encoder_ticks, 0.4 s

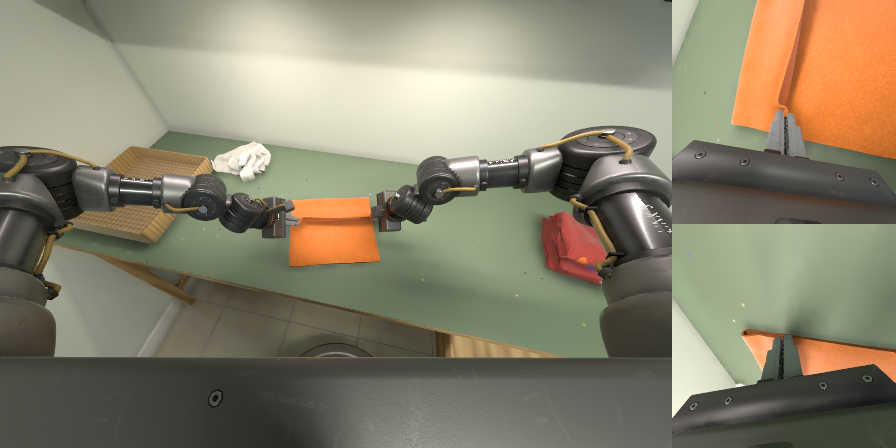R joints 85 29 -111 109 -45 -35 61, 562 -123 810, 48 25 -84, -86 -6 -51, 3. L joints 83 39 -114 112 -24 -28 -130, 541 130 809, 44 -45 -77, -87 -3 -48, 3. Torso joints 697. Base. Head 0 54. Camera 122 0 1383, 58 0 -81, 0 -100 0
3015,2379,787,3285,1539,1645,2745,3,2988,2491,747,3327,1772,1724,567,3,697,0,0,2048,2049,2668

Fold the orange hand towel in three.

3015,2378,787,3284,1538,1646,2746,4,2987,2491,747,3329,1772,1720,566,0,697,0,0,2048,2050,2667
